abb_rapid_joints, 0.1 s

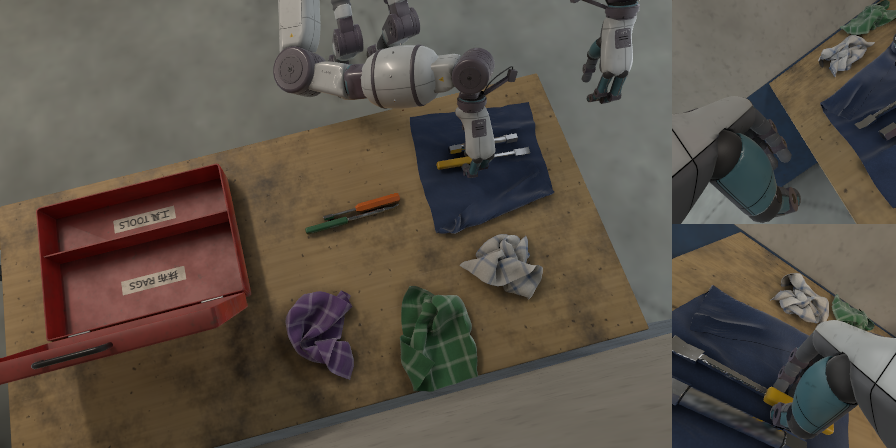R joints 98 20 -57 95 29 -98 61, 855 1 828, -1 -1 -100, 99 -16 -1, 15, tips 22 40 153, 30 74 154, 6 76 154. L joints 85 47 -25 109 50 -90 25, 804 309 934, 8 -1 -100, -99 14 -8, 36, tips 21 -30 153, 30 -86 155, 6 -86 154. Torso joints 283. Base. Camera 1279 -448 2020, -29 5 -96, 30 95 -4
T_ROB_R: MoveAbsJ [98.3,20.0,-56.6,94.8,28.9,-98.1,61.1], vmax, fine, tool0;
T_ROB_R: g_MoveTo 14.5;
T_ROB_R: Set_thumb [21.5,40.0,152.9];
T_ROB_R: Set_index [30.4,74.1,154.4];
T_ROB_R: Set_middle [5.8,75.8,153.9];
T_ROB_L: MoveAbsJ [84.8,46.9,-24.8,108.7,49.9,-89.7,24.6], vmax, fine, tool0;
T_ROB_L: g_MoveTo 36.3;
T_ROB_L: Set_thumb [21.3,-29.6,153.3];
T_ROB_L: Set_index [29.7,-86.2,154.6];
T_ROB_L: Set_middle [6.0,-86.4,154.0];
Set_torso [282.7];
Set_base [0.0,0.0,0.0];

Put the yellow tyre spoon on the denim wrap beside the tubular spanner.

T_ROB_R: MoveAbsJ [98.0,20.1,-56.7,94.9,28.7,-97.9,61.2], vmax, fine, tool0;
T_ROB_R: g_MoveTo 0.6;
T_ROB_R: Set_thumb [24.6,62.2,145.8];
T_ROB_R: Set_index [29.4,59.1,148.9];
T_ROB_R: Set_middle [6.1,69.6,151.1];
T_ROB_L: Set_thumb [21.4,-29.2,153.1];
T_ROB_L: Set_index [29.8,-86.6,154.3];
T_ROB_L: Set_middle [5.9,-87.2,154.2];
